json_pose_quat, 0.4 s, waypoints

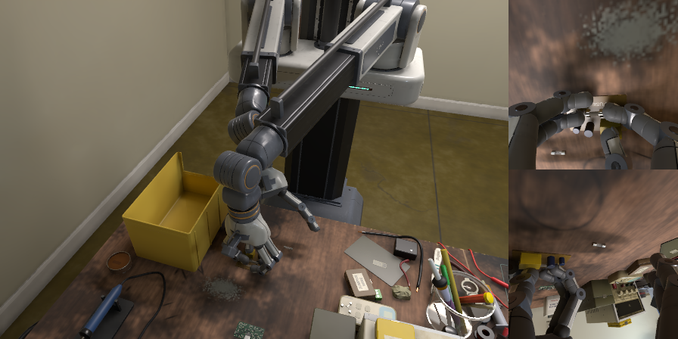R 644 33 43, 50 48 -72, -54 82 17, 126, tips 0 -75 146, 12 74 147, -12 74 147. L 711 -9 2, 3 12 -99, -19 -97 -13, 13, tips 0 18 128, 12 -8 131, -12 -16 130. Camera 1164 144 638, -75 -25 -62, -31 95 0
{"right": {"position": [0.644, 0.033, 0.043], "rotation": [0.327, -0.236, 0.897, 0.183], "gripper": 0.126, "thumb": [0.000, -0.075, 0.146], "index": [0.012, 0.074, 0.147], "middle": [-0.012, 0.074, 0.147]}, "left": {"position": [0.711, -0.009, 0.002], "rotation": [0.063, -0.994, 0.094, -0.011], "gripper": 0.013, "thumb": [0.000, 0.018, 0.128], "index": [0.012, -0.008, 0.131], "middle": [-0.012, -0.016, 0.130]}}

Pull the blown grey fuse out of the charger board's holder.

{"right": {"position": [0.643, 0.035, 0.027], "rotation": [0.302, -0.218, 0.901, 0.221], "gripper": 0.116, "thumb": [0.000, -0.070, 0.147]}, "left": {"position": [0.711, -0.010, -0.001], "rotation": [0.062, -0.993, 0.095, -0.010], "gripper": 0.000, "thumb": [0.000, 0.001, 0.119], "index": [0.012, 0.005, 0.122], "middle": [-0.012, -0.002, 0.123]}}
